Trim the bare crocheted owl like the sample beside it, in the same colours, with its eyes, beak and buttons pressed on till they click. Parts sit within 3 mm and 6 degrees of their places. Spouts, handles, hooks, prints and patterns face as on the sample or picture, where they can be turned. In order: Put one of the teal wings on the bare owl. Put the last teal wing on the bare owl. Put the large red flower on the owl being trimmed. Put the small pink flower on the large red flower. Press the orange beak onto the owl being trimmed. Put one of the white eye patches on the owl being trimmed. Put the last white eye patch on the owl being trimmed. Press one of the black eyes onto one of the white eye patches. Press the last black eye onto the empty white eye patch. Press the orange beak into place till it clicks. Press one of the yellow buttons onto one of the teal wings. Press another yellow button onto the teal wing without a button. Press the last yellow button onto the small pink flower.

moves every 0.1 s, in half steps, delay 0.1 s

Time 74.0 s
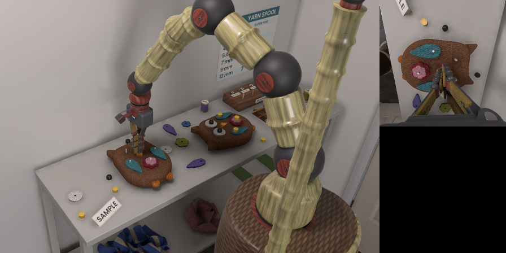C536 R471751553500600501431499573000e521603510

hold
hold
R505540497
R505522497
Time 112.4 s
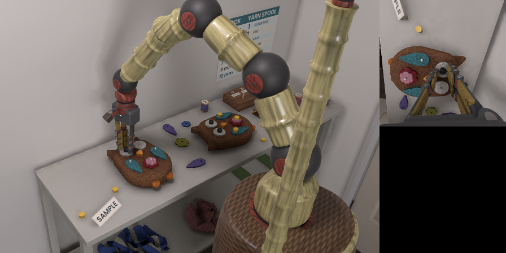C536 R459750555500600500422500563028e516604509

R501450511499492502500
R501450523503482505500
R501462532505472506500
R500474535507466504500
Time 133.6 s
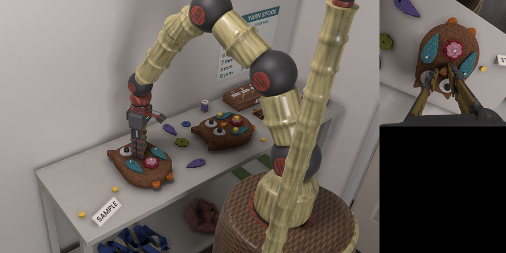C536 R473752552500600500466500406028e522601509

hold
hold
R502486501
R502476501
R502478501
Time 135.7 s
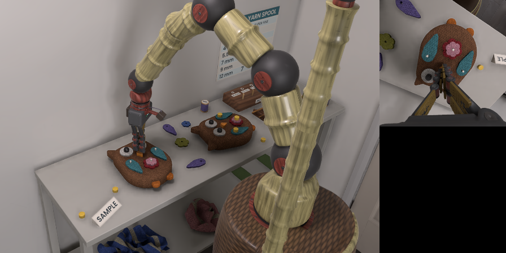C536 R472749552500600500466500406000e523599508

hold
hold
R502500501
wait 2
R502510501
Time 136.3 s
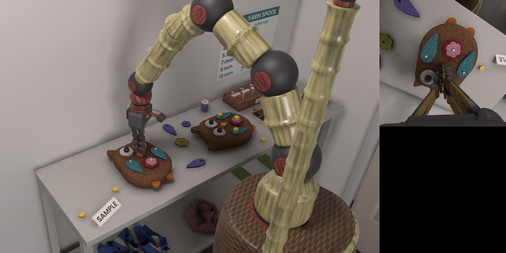C536 R472751552500600500466500406000e522600509

R502518499
R504528499
R504538499
R504540499
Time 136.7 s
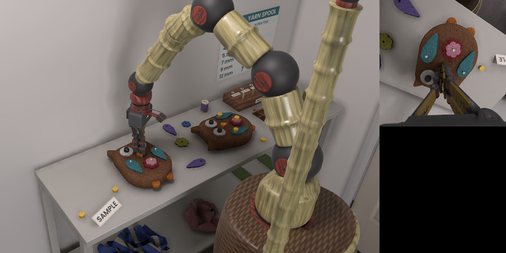C536 R472751552499600500466500406000e521601510

R504542499
hold
hold
R504518499501500498533
R504498499
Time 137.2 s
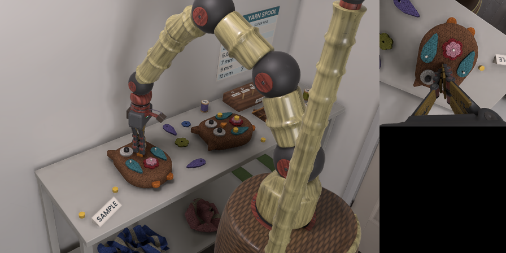C536 R472751552499600500466500406000e521602510

R504486499
R502474499501498502500
R502458494501496502500
R495444496501492502500
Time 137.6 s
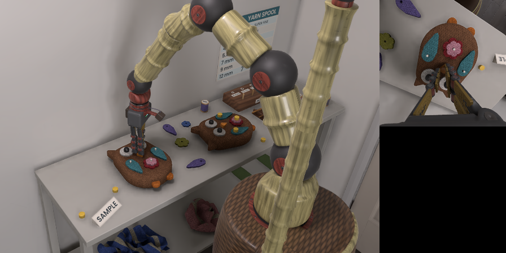C536 R472749553500600500466500406024e523598507

R485450495503482503500
R472464496505470506500
R466478494507464506500
R466482496508462507500
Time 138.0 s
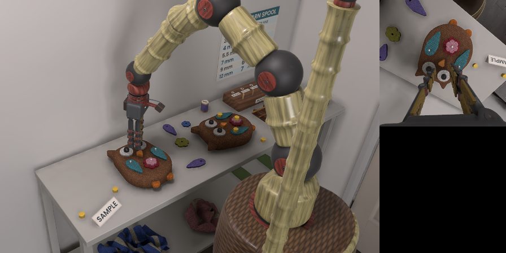C536 R468740552497600502481502402039e525594504

R470486497508462507500
R472490496508462507500
R472492496508462507500
R472494496508462507500
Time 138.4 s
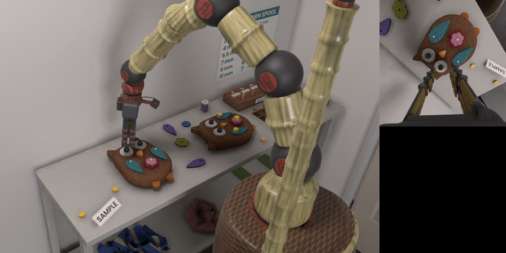C536 R461738551492599507508508401039e524594501

R473494498509464505500
R474496497509464505500
R474494497509462505500
R476496497510462503500
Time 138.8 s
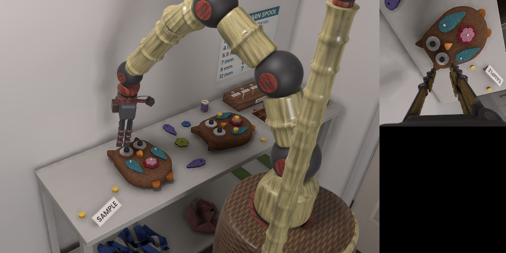C536 R455738550486599510533514407039e523594500

R475496499510462503500
R476498497510462501500
R476496497509462498500
R476496495506462495500
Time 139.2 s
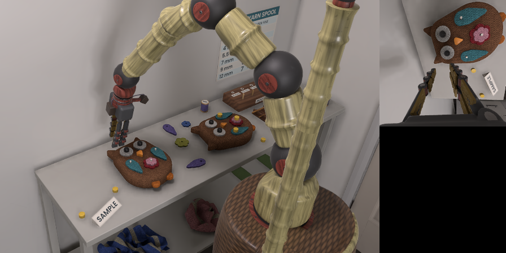C536 R449737550483598513557520420039e521595499

R476498497504462495500
R476500497502462492500
R478504496502462492500
R476504495502462492500
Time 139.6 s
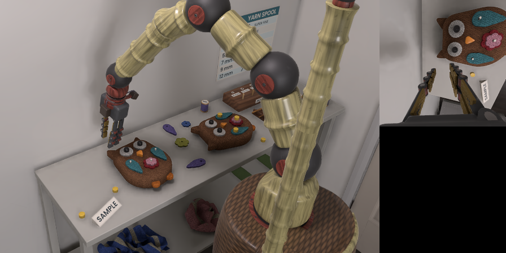C536 R444738549485598511577519439039e517598500

R476504495500462492500
R476504497500462492500
R478508498498462491500
R478512496499462489500
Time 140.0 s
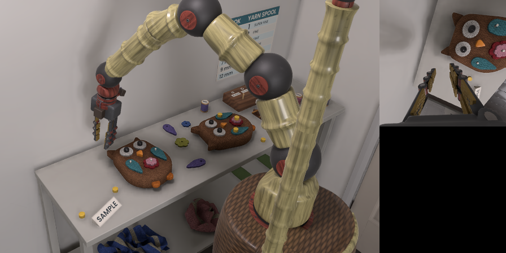C536 R438739548488599508591514462039e512602501

R478516496497462489500
R478518496496462491500
R480524496496464493500
R484526497496466493500
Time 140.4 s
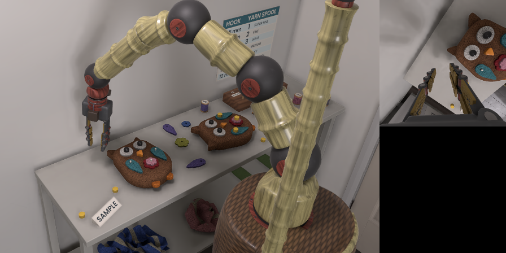C536 R433743547495600503599505488039e506609503

R488528499498468493500
R492528500497472495500
R496530499499482498500
R501530498
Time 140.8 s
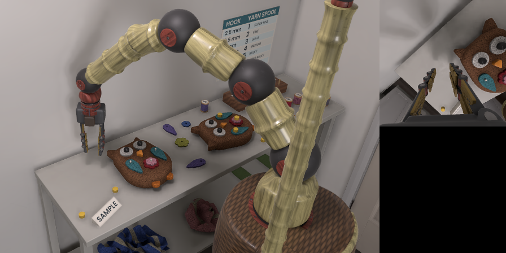C536 R430750547500600500600500509039e501616505

R502520499
R502508499500500500500
hold
R502498501
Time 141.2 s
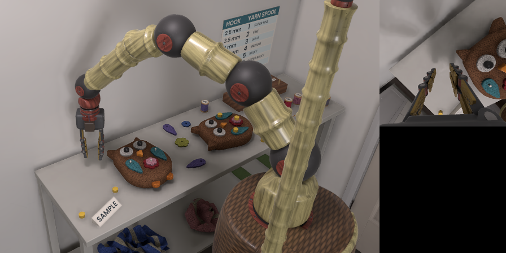C536 R430754547500600500599500511039e500618505

hold
hold
hold
R504486501500500500494
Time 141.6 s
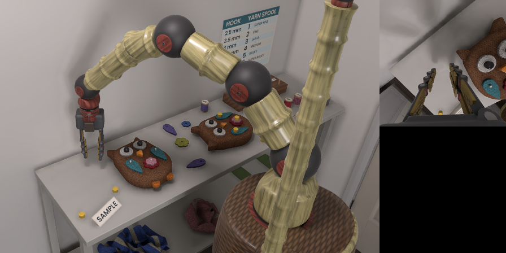C536 R430754547500600500599500511039e500618505

R504474499
R502454494501502502500
R503442484501504504500
R501432463507508512500
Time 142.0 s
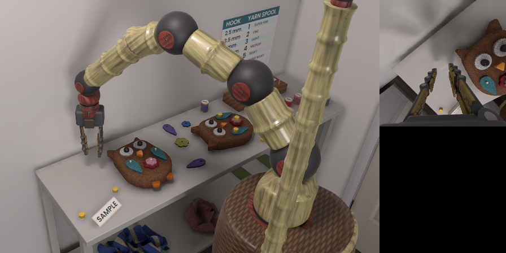C536 R430747546499600501600501509033e503612503

R503436440510514522500
R502448421511518528500
R502464415510520530500
R501480413506520531500
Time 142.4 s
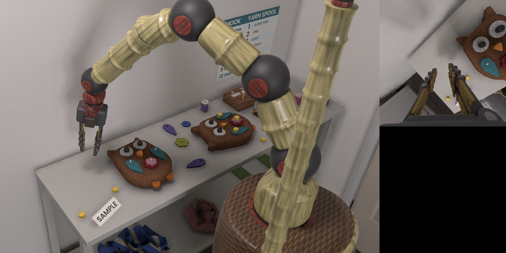C536 R430737531481598510598519499033e512598491

R501488411502522528500
R503494405494524515500
R503500399485526502500
R504508401481524486500
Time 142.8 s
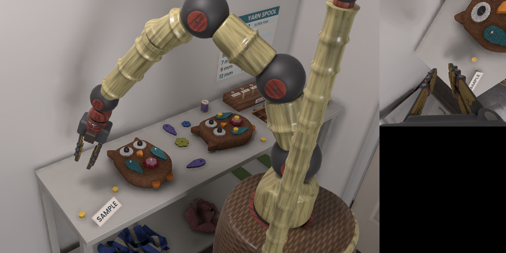C536 R430736512471595511594530482033e516592480

R504516407480522477500
R504528416483520472500
R505540424486518471500
R507552440489516474500
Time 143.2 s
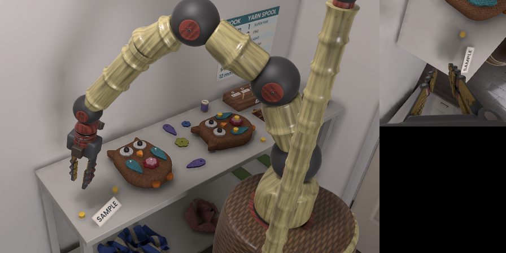C536 R430742494490599504593511465033e508597475

R507556456492512479500
R505550476495508488500
R503536490
R503520497
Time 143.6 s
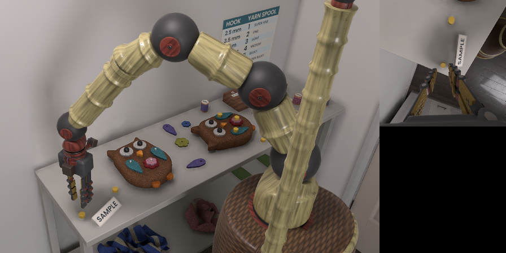C536 R431752488500600501591500459033e501604474

R504508499
Re480506503
hold
hold
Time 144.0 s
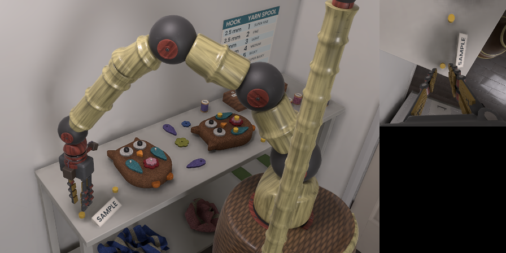C536 R431754488500600500591500459033e499605474

hold
R502496501500500500500
R502500499
R502510499
R502526499
